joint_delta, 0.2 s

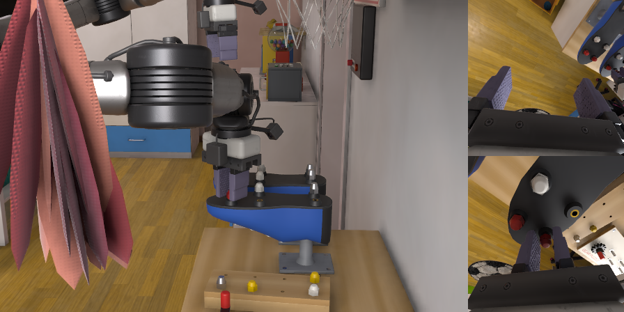R joints 93 20 -102 95 91 -79 -146, 517 -34 153, 0 0 -100, 65 -76 0, 22. L joints 111 50 -96 94 104 -97 -129, 545 297 362, 5 -4 -100, 13 -99 4, 94. Torso joints 240. Camera 375 -1044 500, 14 95 -27, 99 -15 -1

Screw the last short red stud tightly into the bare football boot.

R500500500500500500500490
